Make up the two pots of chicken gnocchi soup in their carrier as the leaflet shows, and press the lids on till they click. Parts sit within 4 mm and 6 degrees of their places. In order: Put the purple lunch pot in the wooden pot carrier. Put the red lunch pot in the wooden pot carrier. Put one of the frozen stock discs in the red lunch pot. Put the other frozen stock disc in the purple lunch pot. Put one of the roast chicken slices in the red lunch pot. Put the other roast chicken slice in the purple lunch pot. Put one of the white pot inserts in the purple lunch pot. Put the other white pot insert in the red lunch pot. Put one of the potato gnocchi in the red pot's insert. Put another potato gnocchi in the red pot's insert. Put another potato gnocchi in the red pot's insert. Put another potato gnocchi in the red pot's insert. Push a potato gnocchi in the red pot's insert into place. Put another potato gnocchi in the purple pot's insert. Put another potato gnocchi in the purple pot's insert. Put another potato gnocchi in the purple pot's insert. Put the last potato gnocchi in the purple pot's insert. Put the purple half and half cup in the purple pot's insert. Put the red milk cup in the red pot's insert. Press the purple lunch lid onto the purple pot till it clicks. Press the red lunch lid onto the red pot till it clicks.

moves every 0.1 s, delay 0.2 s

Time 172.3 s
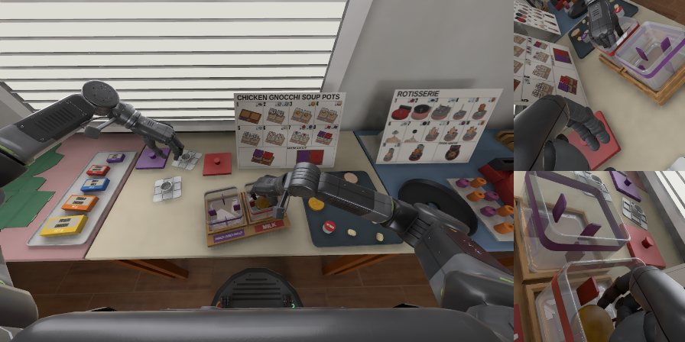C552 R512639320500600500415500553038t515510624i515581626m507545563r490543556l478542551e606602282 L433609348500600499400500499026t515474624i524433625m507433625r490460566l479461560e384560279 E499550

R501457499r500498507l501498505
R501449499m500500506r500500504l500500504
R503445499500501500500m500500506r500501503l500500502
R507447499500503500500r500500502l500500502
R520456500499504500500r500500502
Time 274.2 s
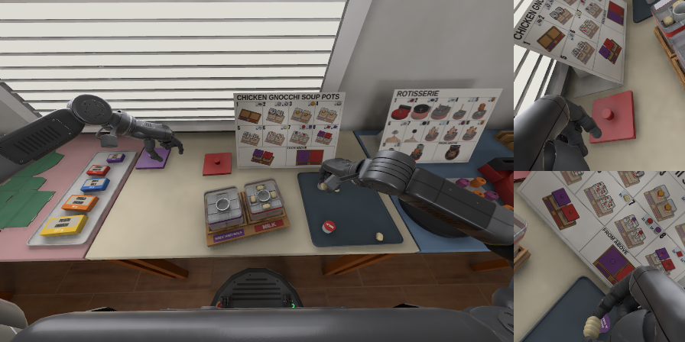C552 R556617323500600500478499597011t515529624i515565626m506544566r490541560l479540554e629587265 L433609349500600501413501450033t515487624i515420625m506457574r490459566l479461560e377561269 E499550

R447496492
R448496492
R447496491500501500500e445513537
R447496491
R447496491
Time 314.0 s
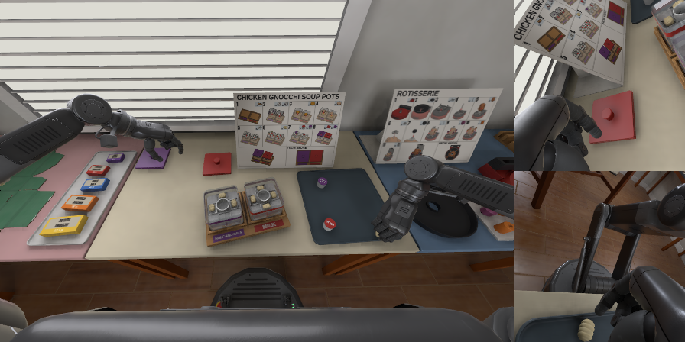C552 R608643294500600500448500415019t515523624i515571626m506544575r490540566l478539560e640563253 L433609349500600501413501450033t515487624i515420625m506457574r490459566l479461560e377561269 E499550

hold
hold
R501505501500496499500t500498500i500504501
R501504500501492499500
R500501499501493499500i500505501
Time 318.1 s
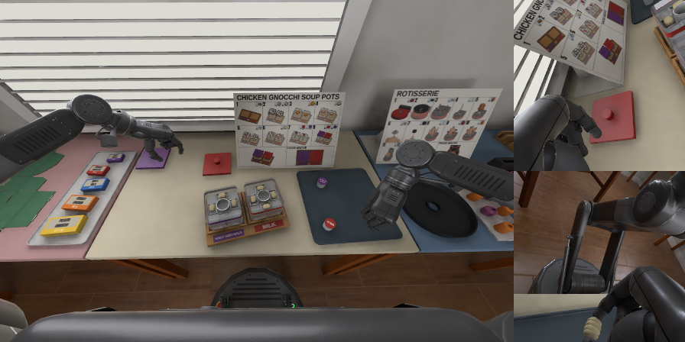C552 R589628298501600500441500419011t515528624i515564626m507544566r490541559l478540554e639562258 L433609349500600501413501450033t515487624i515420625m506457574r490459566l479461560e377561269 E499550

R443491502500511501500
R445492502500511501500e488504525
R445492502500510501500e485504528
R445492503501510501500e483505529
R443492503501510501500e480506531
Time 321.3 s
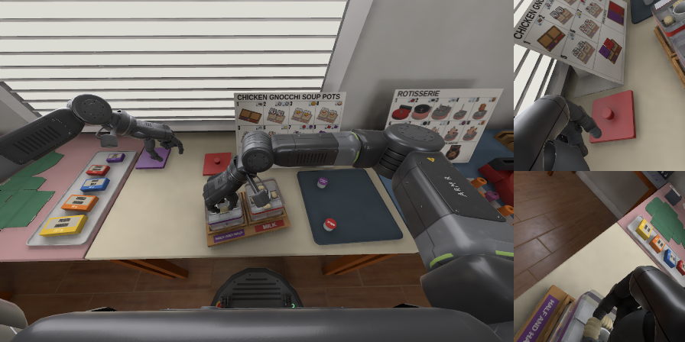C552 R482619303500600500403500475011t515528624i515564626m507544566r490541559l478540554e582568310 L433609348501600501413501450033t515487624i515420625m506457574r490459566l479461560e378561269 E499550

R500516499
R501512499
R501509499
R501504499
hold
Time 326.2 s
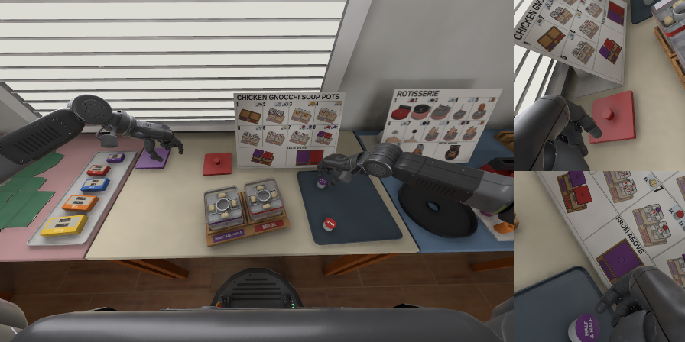C552 R571637343500600500449500586028t515517624i515577625m506543574r490540566l479539560e635566267 L433609349500600501413501450033t515487624i515420625m506457574r490459566l479461560e377561269 E499550

R500508499e498499504
R500506498e499499502
R500501499
R500500499
hold
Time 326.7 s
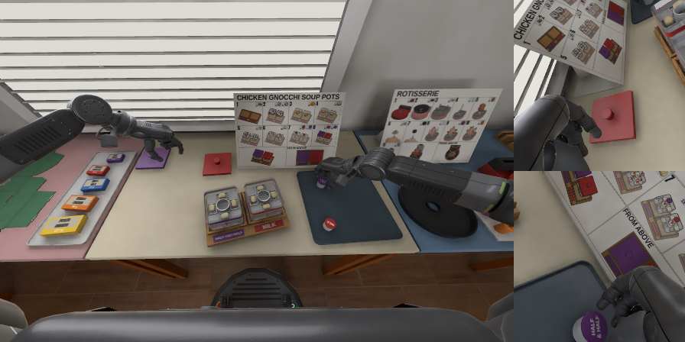C552 R571640343500600500448500585032t515514624i515579625m506543574r490540566l479539560e634567268 L433609349500600501413501450033t515487624i515420625m506457574r490459566l479461560e377561269 E499550

hold
R500499499500501500500t500507500i500495500
Rt500513500i500489500
Rt500513500i500488500
Rt500501500i500497500
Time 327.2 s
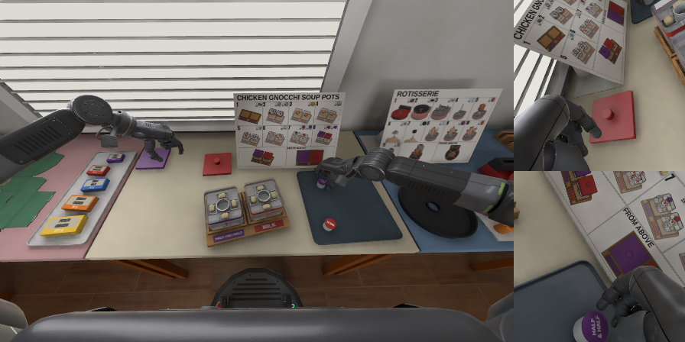C552 R571641343500600499449500586024t515520624i515575625m506543574r490540566l479539560e634567268 L433609349500600501413501450033t515487624i515420625m506457574r490459566l479461560e377561269 E499550

Rt500504499i500495499m500500499r500500499l500500499
Rt501506498i501494498m501500497r500500497l501500497
Rt501508498i501493498
R500497500m500500497r500500497
R500486500i500494499m500500497r500500497l500500498
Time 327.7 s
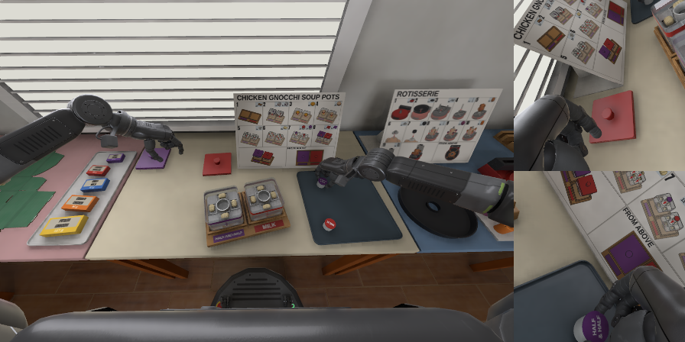C552 R571641343500600499449500586017t515525624i516570625m507543571r491540563l479539557e634567268 L433609349500600501413501450033t515487624i515420625m506457574r490459566l479461560e377561269 E499550

R498473499t500506499m500500497l500500498
R493461497m500500497r500500497l500500498
R486454494m500500497l500501498
R476454491
R465460487m500501498r499501499l500501498
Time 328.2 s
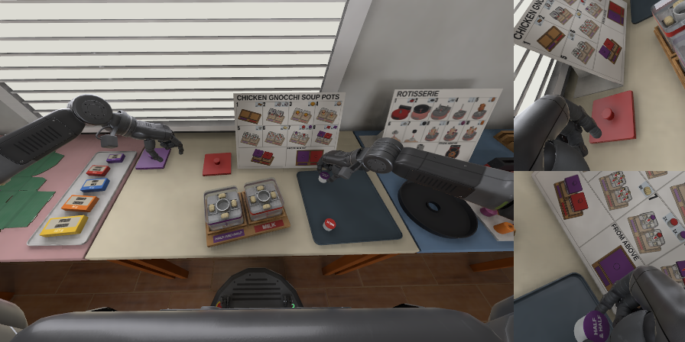C552 R568626342500600500449500586016t515525624i515570625m506543567r491540560l479539554e635563267 L433609349500600501413501450033t515487624i515420625m506457574r490459566l479461560e377561269 E499550

R456471484500501500500e488494522
R450480482e484496528
R448489482r500501499l500501499
R446494481
R446496480
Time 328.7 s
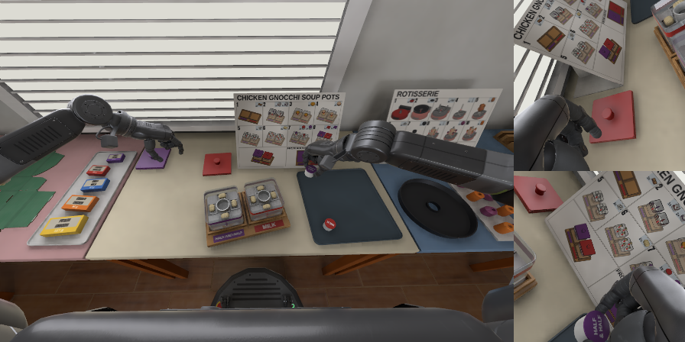C552 R546613335500600500450500586016t515525624i515570625m506544565r490541558l478541552e629561278 L433609349500600501413501450033t515487624i515420625m506457574r490459566l479461560e378561269 E499550

R446496480
R446496480500501500500e459504539
R447496480e453501538
R446495480e448500536
R447496480
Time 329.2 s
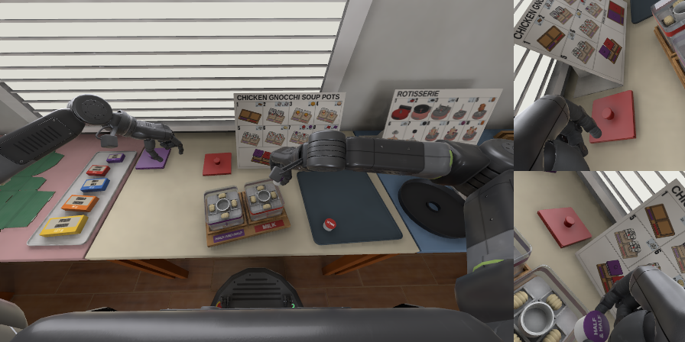C552 R518611325500600500451500587016t515525624i515570625m506544565r490541558l478541552e610563298 L433609349500600501413501450033t515487624i515420625m506457574r490459566l479461560e378561269 E499550

R448496480
R448497480500501500500
R450499481
R453502483e445503511
R464507486e458504506
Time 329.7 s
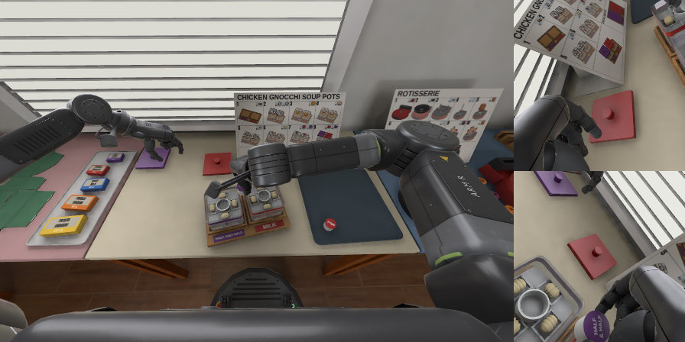C552 R490610315501600500451501587016t515525624i515570625m506544565r490541558l478541552e580565311 L433609348500600501413501450033t515487624i515420625m506457574r490459566l479461560e378561269 E499550

R476510490e472506502
R489508494e485507500
Re495502500
hold
hold
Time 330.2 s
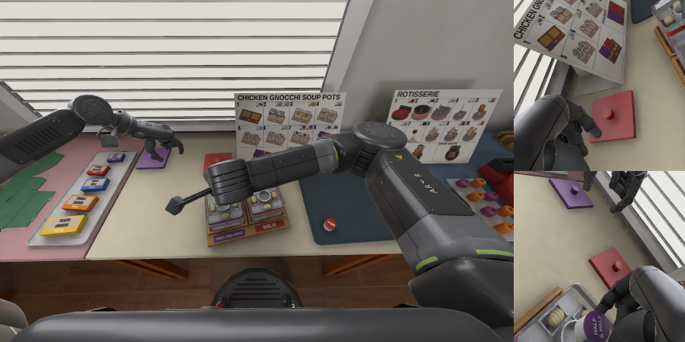C552 R479614311501600500451501587016t515525624i515570625m506544565r490541558l478541552e568568313 L433609349501600501414501450033t515487624i515420625m506457574r490459566l479461560e378561269 E499550

hold
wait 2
R502499500
Rt499505499i501493499r500501499
R502499499
hold
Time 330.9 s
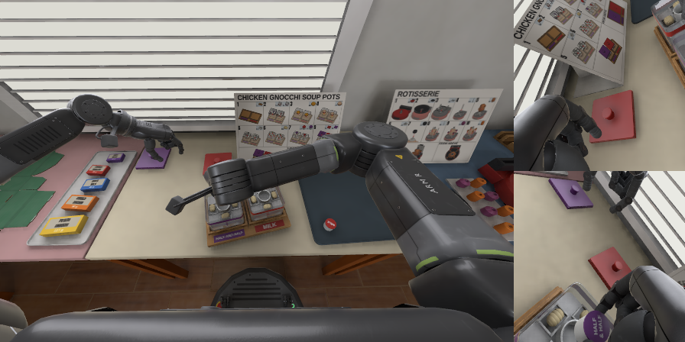C552 R479614312501600500451501587016t515525624i515569625m506544565r490542558l478541552e568567313 L433609349501600501413501450033t515487624i515420625m506457574r490459566l479461560e378561269 E499550

hold
hold
R501513499
R501525499500501501500
R501527499
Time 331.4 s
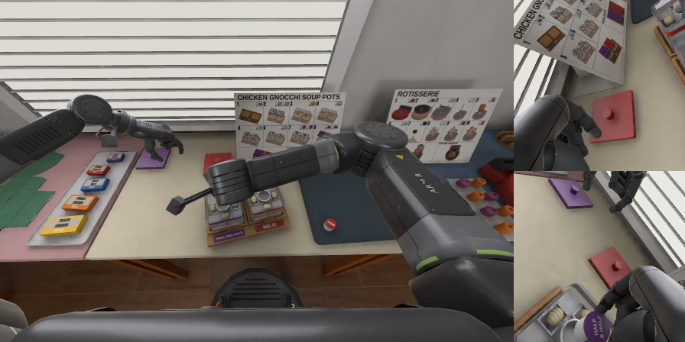C552 R479615312501600500451500587016t514525624i515569625m506544565r490542557l478541552e568568312 L433609349501600501413501450033t515487624i515420625m506457574r490459566l479461560e378561269 E499550

R501521499
R501511499
hold
R501499499
hold
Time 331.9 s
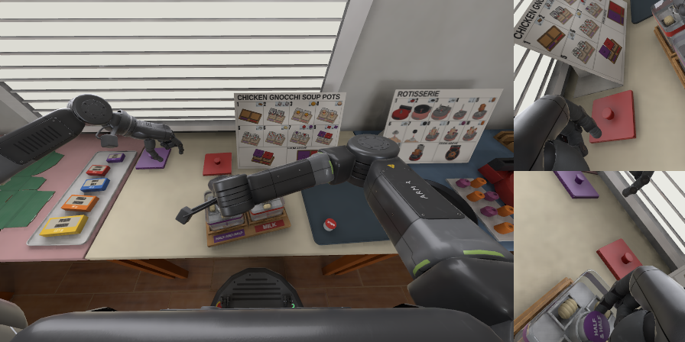C552 R479625311500600500452500588017t514524624i515569625m506544565r490542557l478541552e569574311 L433609349501600501413501450033t515487624i515420625m506457574r490459566l479461560e378561269 E499550

hold
Rt500503500i500497500
Rt500499500i500499500
Ri500501500
Rt500499500i500502500
Rt500498500i500503500
R501497499t500497500i500503500
R501485499501499500500t500493500i500506500m500499503r500498502l500499502e499488503
R504471499501497500500t501494500i500506500m500500506r500499504l500500503
R516464497500493500500m500500506l500499503
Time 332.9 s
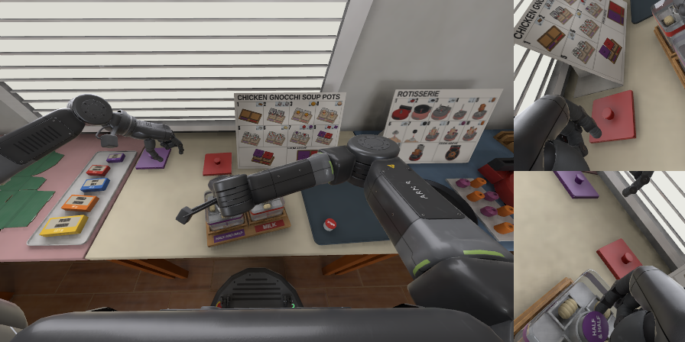C552 R479624311500600500452500588022t514521624i515573625m506544565r490542557l478541552e569573311 L433609349501600501413501450033t515487624i515420625m506457574r490459566l479461560e378561269 E499550

R532467494499490500500t501498500m500500506r500500502l501497504
R546479492500487500500r500501504l501498504
R555492492500486500500e566490483
R557502491500487500500m500500501e570495475
R557506491500487500500r500500502l500500501e569497466
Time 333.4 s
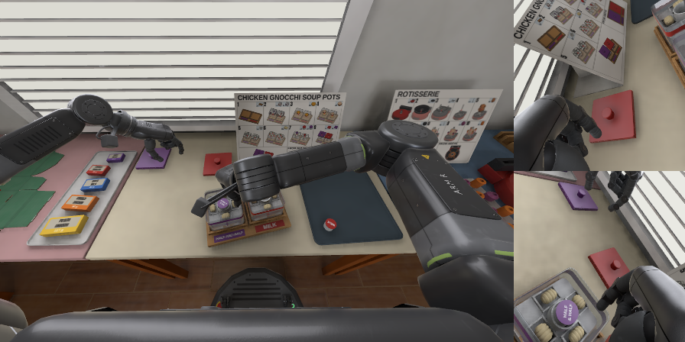C552 R493610309500600500439500579030t515516624i515578625m506544573r490541563l479538557e590564308 L433609349501600501413501450033t515487624i515420625m506457574r490459566l479461560e378561269 E499550

R555509490499487500500l500500501e566498458
R555510491499487500500r500499501e563495451
R556510491500486500500
R557510491500486500500r500499501
R556509491500487500500
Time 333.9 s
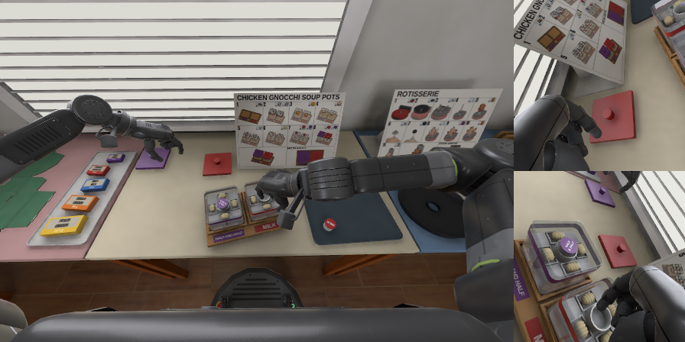C552 R522614305500600500422500562030t515516624i515578625m506544574r490541565l479539559e624562285 L433609349501600501413501450033t515487624i515420625m506457574r490459566l479461560e378561269 E499550

R556509492500487500500
R556511492500487500500
R555514492500486499500
R550520492500486499500
R543524494500487500500
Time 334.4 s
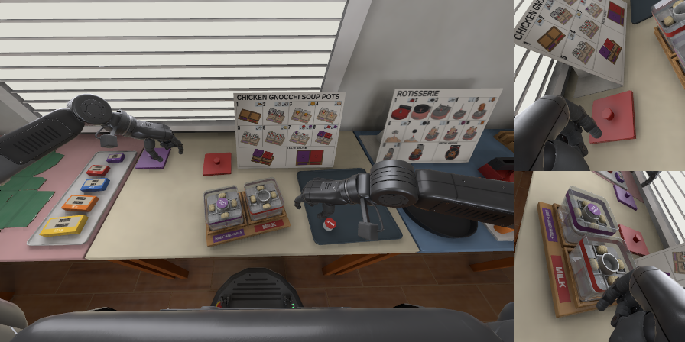C552 R550620301499600500410499543030t515516624i515578625m506544574r490540566l479539559e641558253 L433609349501600501413501450033t515487624i515420625m506457574r490459566l479461560e377561269 E499550

R530526496500490500500
R516524498500492499500
R506515499
hold
hold
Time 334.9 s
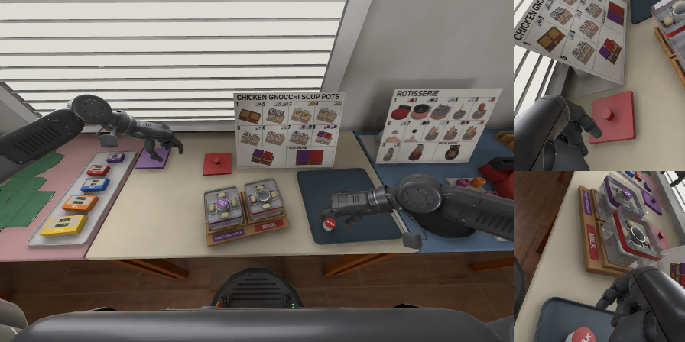C552 R566632298500600500403500525030t515516624i515578625m506544574r490540566l479539559e642558244 L433609349500600501413501450033t515487624i515420625m506457574r490459566l479461560e377561269 E499550

hold
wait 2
R499499500
hold
R499499500
hold
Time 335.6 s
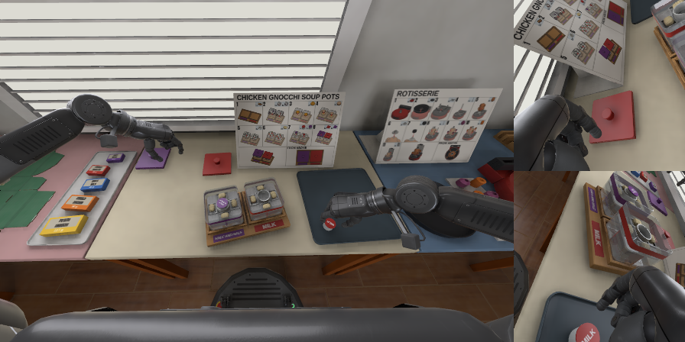C552 R566632298500600500403500525030t515516624i515578625m506544574r490540566l479539559e643558245 L433609349500600501413501450033t515487624i515420625m506457574r490459566l479461560e377561269 E499550

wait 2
R502510505500499500500
R504518509
R504516508
R502507503
R501506500
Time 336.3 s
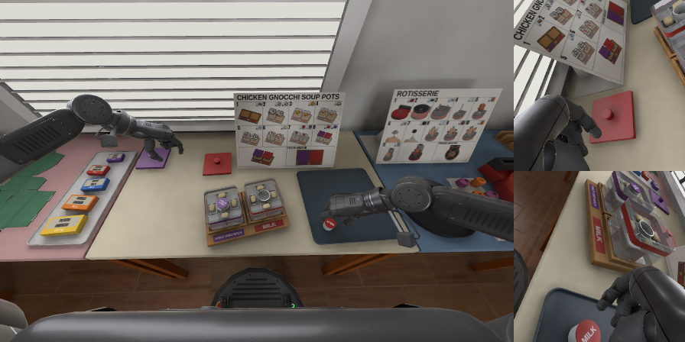C552 R567637301500600500403500524030t515516624i515578625m506544574r490540566l479539559e642559248 L433609349500600501413501450033t515487624i515420625m506457574r490459566l479461560e377561269 E499550

R500509499500500500500
R500507500
R500502500
hold
hold
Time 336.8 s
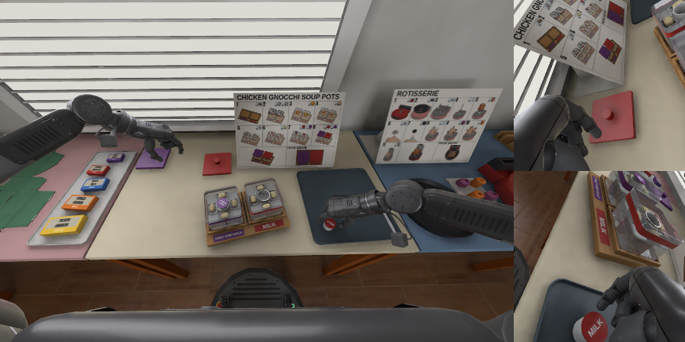C552 R567640301500600500403500524030t515516624i515578625m506544574r490540566l479539559e642560249 L433609349500600501413501450033t515487624i515420625m506457574r490459566l479461560e377561269 E499550

Rt500505500i500494500
Rt500511500i500489500
R500499500500501500500t500512500i500488500
Rt500501500i500498500
Rt501502499i501495499m500500499r500500499l500501499
Rt500504499i501493498m500500497r500500497l501500497
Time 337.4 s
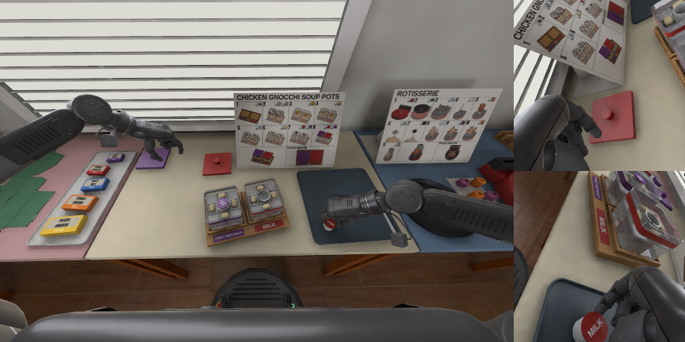C552 R567640301500600500403500525018t515524625i515570626m507544574r490540566l479539559e642560249 L433609349500600501413501450033t515487624i515420625m506457574r490459566l479461560e377561269 E499550

Rt501508499i501492499
R500498500m500500497r500500497l501501497
R499489500m500500497r500500497l500500498
R497477501m500500497l500500498
R492466502m500500497r500500497l500500498
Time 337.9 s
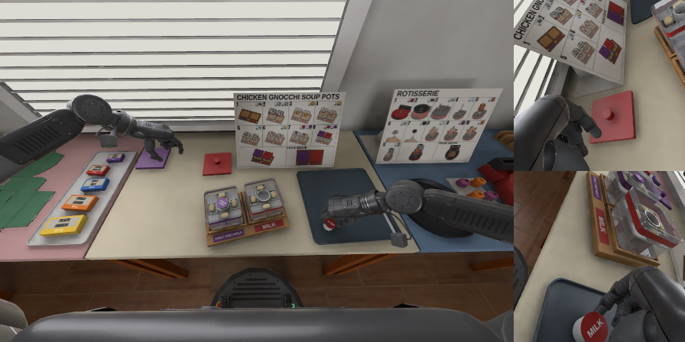C552 R567640301500600500403500525018t515523624i515569626m507544570r490540563l479540556e642560248 L433609349500600501413501450033t515487624i515420625m506457574r490459566l479461560e377561269 E499550

R485460505
R474461509m500500497r500501498l500501498e497492519
R464466512e492495533
R457473515500501500500e487497543
R454480516i501493498m500501499r499501499l500501499e482500548
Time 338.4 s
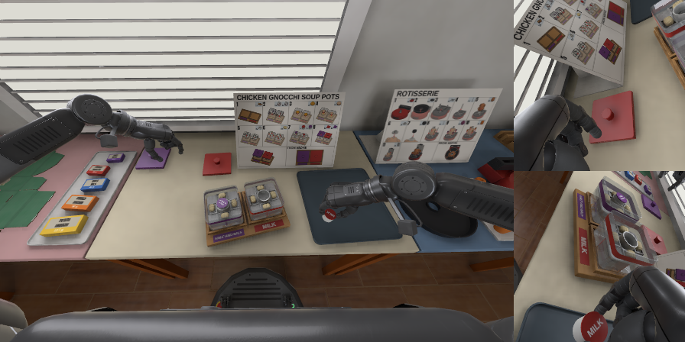C552 R559622304500600500403500525018t515523624i515569626m507544566r491541559l479540553e640557255 L433609349500600501413501450033t515487624i515420625m506457574r490459566l479461560e377561269 E499550

R452485516e476498552
R451487516500501500500e473498551
R451488516e467498550
R452490516500501501500e464497546
R453493515e464497541
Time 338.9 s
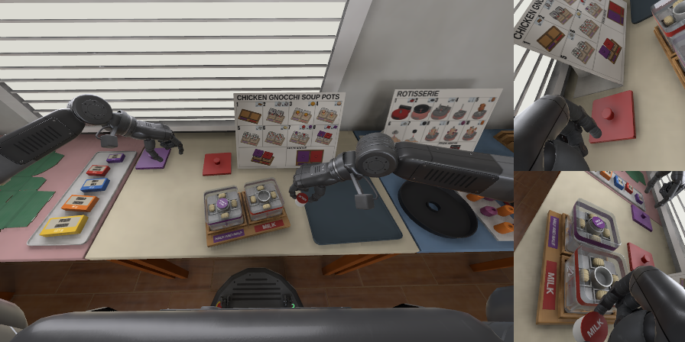C552 R535614312500600499404501526018t515523624i516568625m507545565r490542558l478541552e628556280 L433609349500600501413501450033t515487624i515420625m506457574r490459566l479461560e378561269 E499550

R457496514501501501500
R467502510
R478507506
R490506502500501500500
hold
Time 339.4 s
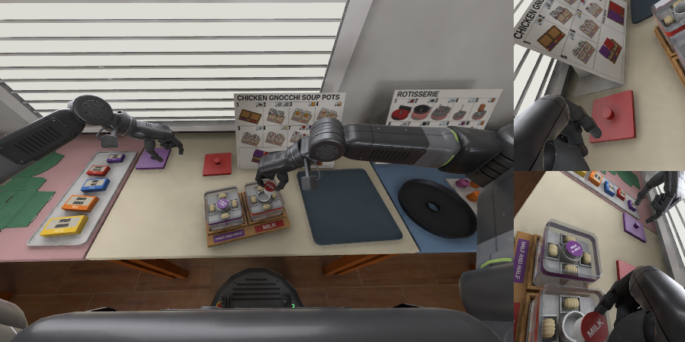C552 R514613320500600499404500528018t515523624i516568625m507545565r490542558l478541552e612557297 L433609349500600501413501450033t515487624i515420625m506457574r490459566l479461560e378561269 E499550

hold
hold
hold
hold
hold
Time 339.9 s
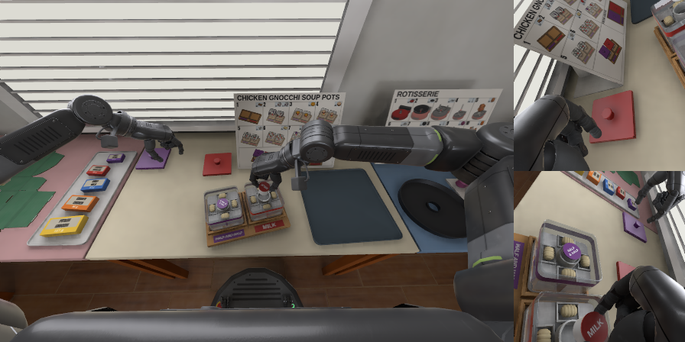C552 R512614320500600499404500528018t515523624i516568625m507545565r490542558l478541552e611557297 L433609349501600501413501450033t515487624i515420625m506457574r490459566l479461560e378561269 E499550

R502499499
hold
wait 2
R501513499
R501525498501500500500
R501528498
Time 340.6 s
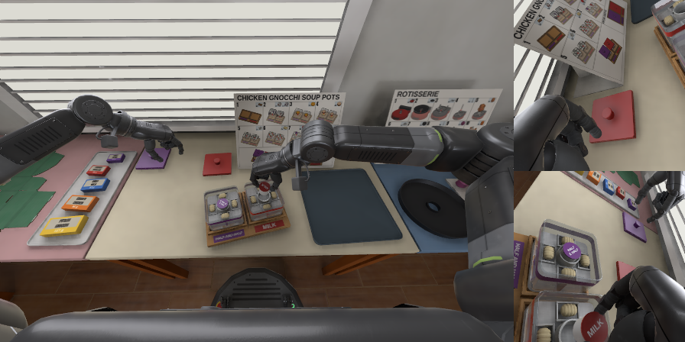C552 R512615320500600500404500528018t515523624i516568625m507545565r490542558l478541552e611558297 L433609349501600501413501450033t515487624i515420625m506457574r490459566l479461560e378561269 E499550

R501520499
R501511499
hold
hold
R501499499t500506499i500496499 L491504506500495500500t500497500i500503500
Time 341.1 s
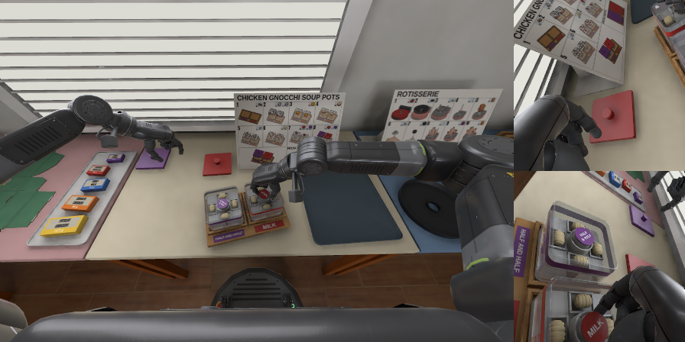C552 R512625320500600500404500528018t515523624i516568625m507545565r490542558l478541552e611563297 L433609349501600501413501450033t515487624i515420625m506457574r490459566l479461560e378561269 E499550

Rt500502500i500499500 L481510514499489501500t500498500
Rt500499500i500501500 L472515520499485501500t501491499i501509499m500500499r500500498l500500499
Rt500498500 L469516522500483500500t500497500i500503500m500500501r500501500l500500501
Rt500498500i500501500 L467517523501482500500t501493500i501507499m500500499r500500499l500500499
R501496499t500497500i500502500 L466517524501482501500t500501501i500498501m500500501r500500501l500500501
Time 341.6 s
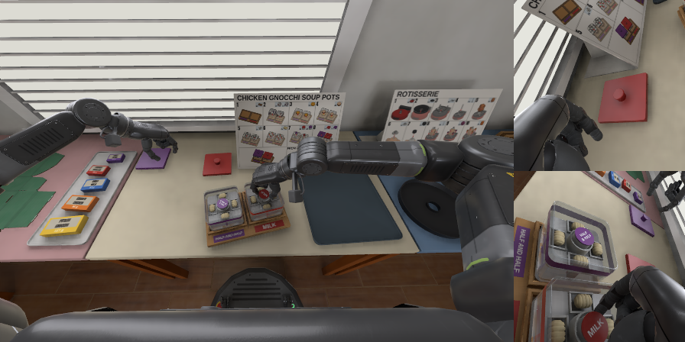C552 R512625320500600500404500528020t515522625i515570625m507545565r490542558l478541552e611563297 L423615356500600500425500434024t515480624i515426625m506457574r490460565l479461559e378563269 E499550

R501484499t500495500i500506500m500500502r500500501l500500501e501489501 L466517524500482501500i500498500
R504470499500501501500t500494500i500507500m500499505r500499504l501498503e506482498 L466517524500481500500
R517463497500504500500t500496500i500506500m500500506l501498506e517479489 L468517524500481500500e507503511
R533463494500506500500m500500506r500500504e527481477 L467517524501481501500
R547474492500507500500m500500505r500501503e536486465 L468515523501482501500
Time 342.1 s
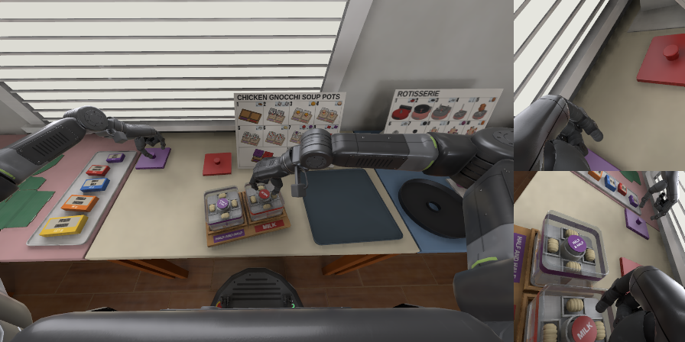C552 R515615320500600500405500531029t515516625i515577625m507544569r490541561l479539555e614557295 L405624369501600499450499413025t515481624i515425625m506457574r490460566l479461560e381566273 E499550

R555485492500507500500r500500502l500500502 L469515522500483501500
R558496492499507500500r500500502l500500502 L475513519500486501500
R557500492499507500500 L481509515501489501500
R555502492500506500500r500499501 L489504507501494501500
R552501492500506500500r500499501 L496501502
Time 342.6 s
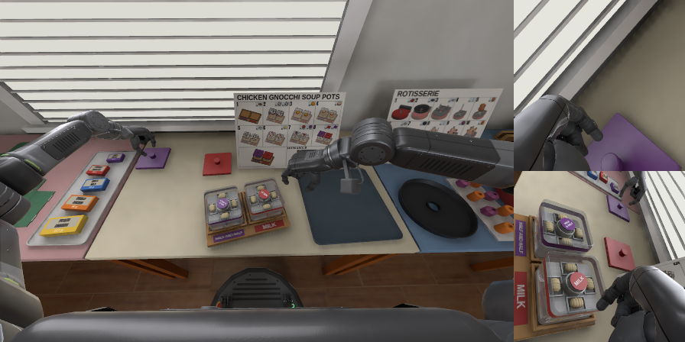C552 R541608316499600500409499542031t515515625i515578625m507544574r490541565l479539559e633554272 L390632380500600499475499403026t515481624i515424625m506457574r490460566l479461560e387569281 E499550

R543501493500505500500
R532501495500504500500
R518501498
hold
R500499500499500499500
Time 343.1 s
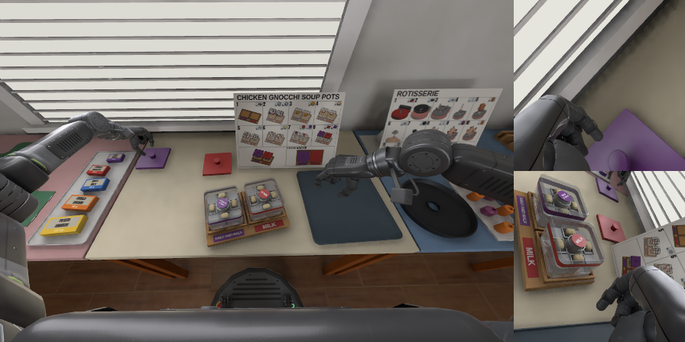C552 R561609314499600501413498550031t515515625i515578625m507544574r490540566l479539560e641555252 L389633381500600500477500403026t515481624i515424625m506457574r490460566l479461560e387569282 E499550

hold
R500499499
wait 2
L501498499
R500500499
hold
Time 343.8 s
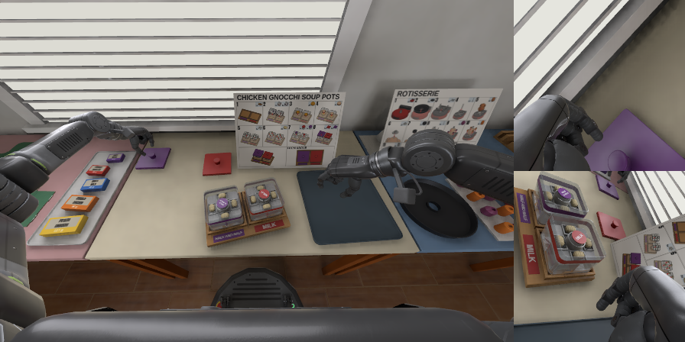C552 R561609313500600500413500550031t515515625i515578625m507544574r490540566l479539560e641555252 L389633381500600500477500403026t515481624i515424625m506457574r490460566l479461560e388569282 E499550

hold
R500499499
hold
L500505499500499500500
L500516499
L500523499
L500521500501500499500
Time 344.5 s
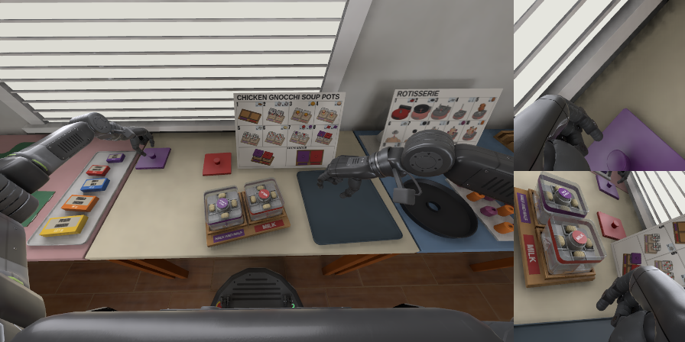C552 R561609313500600500413500550031t515515625i515578625m507544574r490540566l479539560e641555252 L389636381500600499478499402026t515481624i515424625m506457574r490460566l479461560e388570282 E499550

L499513500
L500506499
hold
hold
hold
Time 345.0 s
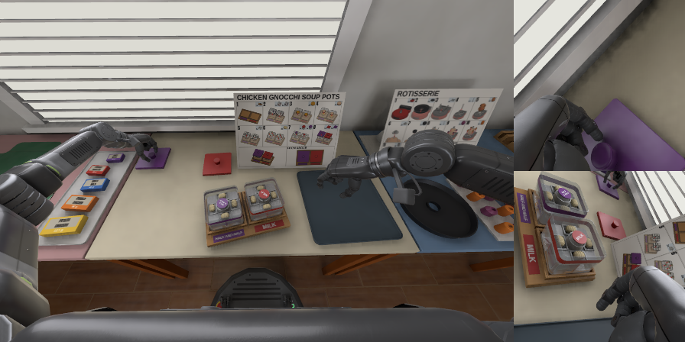C552 R561609313500600500413500550031t515515625i515578625m507544574r490540566l479539560e641555252 L389642381501600500478500402026t515481624i515424625m506457574r490460566l479461560e390574283 E499550

Lt500494500i500505500
Lt500488500i500510500
Lt500488500i500511500
Lt500489500i500511500
Lt500498499i500502499
Lt501489496i502511496m500500498r500500498l500500498
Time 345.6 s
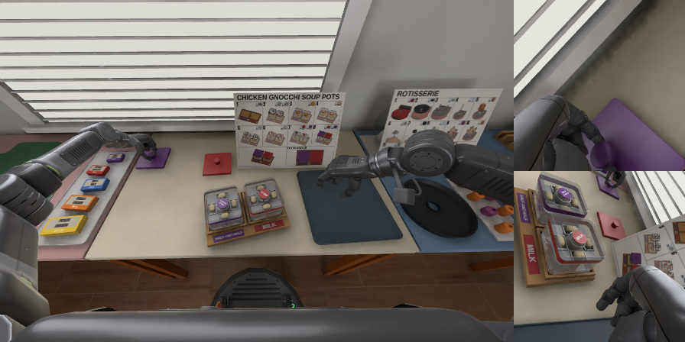C552 R561609313500600500413500550031t515515625i515578625m507544574r490540566l479539560e641555252 L389642381501600500478500402011t515471625i515434626m506457574r490460566l479461560e390574283 E499550

Lt502478491i503521492m500500497r500500497
L500497500500501500500t503473489i504525490l501500497
L500486499500502500500t503475491i504524491m500500497r500500497l501499497
L502474498500505500500t502476491i504525491m500500497r500500497
L508461493500509500500m500500497l500500498
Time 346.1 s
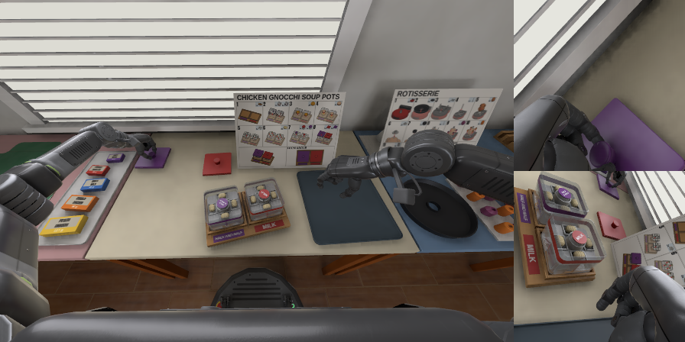C552 R561609313500600500413500550031t515515625i515578625m507544574r490540566l479539560e641555252 L389641380501600500476500403007t516468623i516435625m507457571r491460563l479461557e390574283 E499550

L516456487500514500500m500500497r499500497l500500498
L526458479500517500500e483481483
L535467473500518500500i505525490m500500497r500500497l500499498e483483480
L542477468500518500500
L545485466499518499500m500500497r500499498l500499498
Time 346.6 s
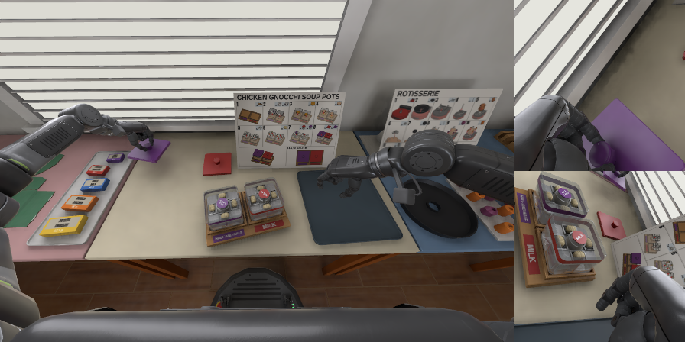C552 R561609313500600500413500550031t515515625i515578625m507544574r490540566l479539560e641555252 L399621373500600501454500411007t515468624i515435625m507457567r490460559l479460554e382565276 E499550

L546490464499518499500
L546493464499518499500t506476491m500499498l500499498
L547494464499518499500t508476491r500499499
L547494465499518499500
L547493464500519499500t508475490m500499499r500499499e498497496
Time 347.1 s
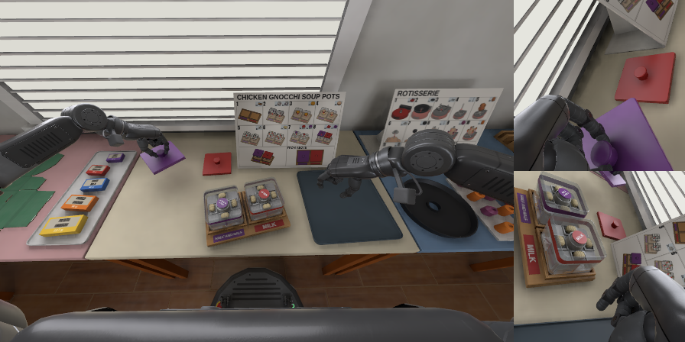C552 R561609313500600500413500550031t515515625i515578625m507544574r490540566l479539560e641555252 L422616355500600500429500430007t513468623i522436625m507456563r490459557l478459551e377563268 E499550

L547493465500518499500e499497498
L546493465499518499500t508475490i498525489r499499499e501499502
L546495465499518500500e502500505
L546494465500518500500
L547493465500518499500t505475490i503524491
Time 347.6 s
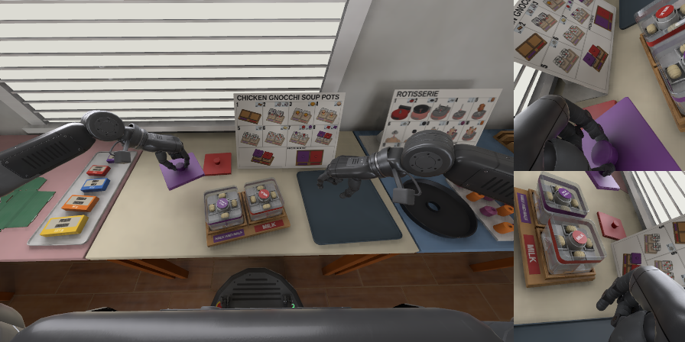C552 R561609313500600500413500550031t515515625i515578625m507544574r490540566l479539560e641555252 L445613338500600500410500456008t517468624i516436625m507455563r490458556l478458551e377562267 E499550

L546493465499518499500
L546495465499518500500t501475490i504523491
L544497467499517500500
L541500469500516499500t499476491e514503521
L531506476500513499500
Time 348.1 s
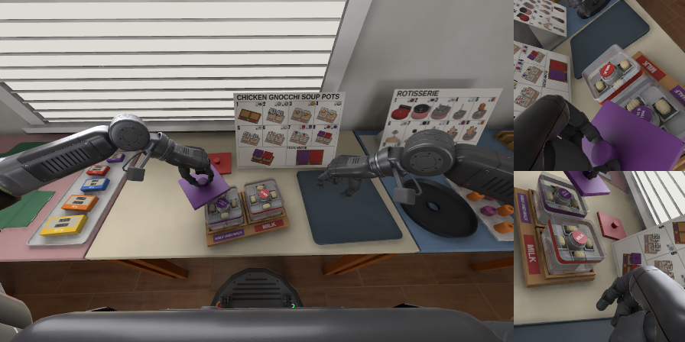C552 R561609313500600500413500550031t515515625i515578625m507544574r490540566l479539560e641555252 L469611320500600500401500487008t521468623i515436625m507455563r489457556l478458551e381564275 E499550

L521509483500510500500t497484495i503518494r500499500
L510507491499506500500t497486496i502515495
Lt497491497i502510497
hold
Lt500490497
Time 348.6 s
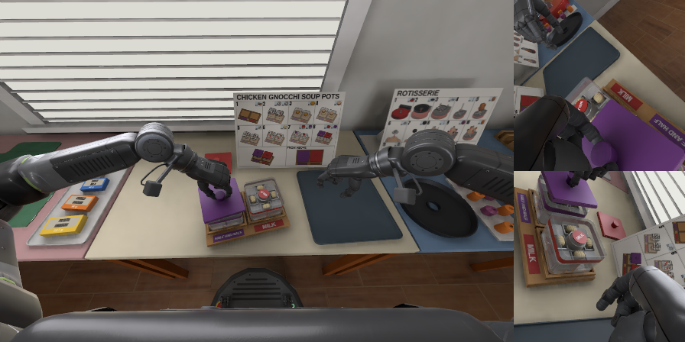C552 R561609313500600500413500550031t515515625i515578625m507544574r490540566l479539560e641555252 L479614312500600499400500502009t517469624i515435625m507455563r490457556l478458551e385566281 E499550

hold
hold
Lt501488497i502512497
L499500501t501487496i502513496
hold
Lt500486496i501514496
